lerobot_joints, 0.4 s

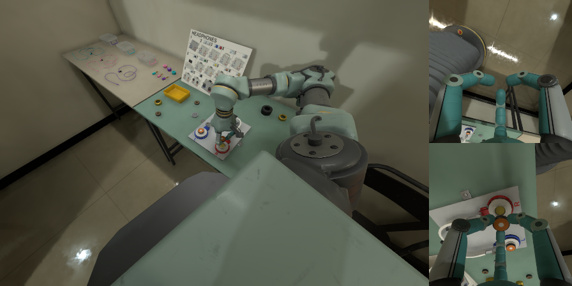R joints 59 70 -67 135 -140 114 151, 333 -316 83, 0 -1 -100, 57 82 -1, 26, tips 0 -20 146, 19 11 146, -18 11 146. L joints 74 80 -60 134 -127 128 74, 314 369 199, 0 0 -100, 42 91 0, 22, tips 0 19 133, 17 -10 132, -17 -9 133. Torso joints 360. Base. Head -41 55. Camera 78 -47 583, 42 -37 -82, -66 -75 0
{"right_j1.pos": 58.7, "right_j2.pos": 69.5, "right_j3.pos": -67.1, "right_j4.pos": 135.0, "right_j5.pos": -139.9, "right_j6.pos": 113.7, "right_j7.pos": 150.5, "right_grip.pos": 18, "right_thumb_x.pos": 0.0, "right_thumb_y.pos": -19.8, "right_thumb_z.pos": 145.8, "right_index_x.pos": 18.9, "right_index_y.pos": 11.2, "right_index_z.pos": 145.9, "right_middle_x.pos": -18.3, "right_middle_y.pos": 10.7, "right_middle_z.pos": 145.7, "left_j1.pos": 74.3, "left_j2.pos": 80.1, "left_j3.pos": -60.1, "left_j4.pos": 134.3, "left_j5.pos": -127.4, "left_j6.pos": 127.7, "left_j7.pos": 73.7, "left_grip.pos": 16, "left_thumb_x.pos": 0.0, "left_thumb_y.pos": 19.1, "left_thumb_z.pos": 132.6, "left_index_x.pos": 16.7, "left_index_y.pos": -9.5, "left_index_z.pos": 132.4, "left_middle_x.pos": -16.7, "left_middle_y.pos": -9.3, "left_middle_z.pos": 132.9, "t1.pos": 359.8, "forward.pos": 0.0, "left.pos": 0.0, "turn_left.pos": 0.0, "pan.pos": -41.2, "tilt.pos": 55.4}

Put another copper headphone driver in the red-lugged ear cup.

{"right_j1.pos": 54.4, "right_j2.pos": 70.0, "right_j3.pos": -67.5, "right_j4.pos": 133.7, "right_j5.pos": -141.0, "right_j6.pos": 108.9, "right_j7.pos": 151.4, "right_grip.pos": 8, "right_thumb_x.pos": 0.0, "right_thumb_y.pos": -11.1, "right_thumb_z.pos": 142.0, "right_index_x.pos": 7.4, "right_index_y.pos": 4.0, "right_index_z.pos": 140.6, "right_middle_x.pos": -7.3, "right_middle_y.pos": 5.6, "right_middle_z.pos": 140.7, "left_j1.pos": 74.3, "left_j2.pos": 80.1, "left_j3.pos": -60.1, "left_j4.pos": 134.3, "left_j5.pos": -127.4, "left_j6.pos": 127.7, "left_j7.pos": 73.7, "left_grip.pos": 16, "left_thumb_x.pos": 0.0, "left_thumb_y.pos": 18.1, "left_thumb_z.pos": 132.7, "left_index_x.pos": 16.8, "left_index_y.pos": -9.6, "left_index_z.pos": 132.4, "left_middle_x.pos": -16.4, "left_middle_y.pos": -9.1, "left_middle_z.pos": 132.8, "t1.pos": 359.8, "forward.pos": 0.0, "left.pos": 0.0, "turn_left.pos": 0.0, "pan.pos": -41.0, "tilt.pos": 55.4}
